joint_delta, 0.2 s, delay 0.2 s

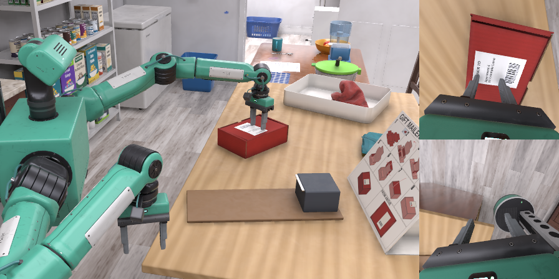R joints 147 91 -117 135 -68 111 -46, 327 -406 164, 0 0 -100, -100 -8 0, 72. L joints 108 32 -122 46 -64 86 43, 775 410 94, -1 0 -100, -56 83 0, 45. Torso joints 526. Base. Camera 354 -1291 838, 12 90 -42, 99 -13 1

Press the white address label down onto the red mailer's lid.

R499499499499500499500500 L492505500508497489502500 B500500500
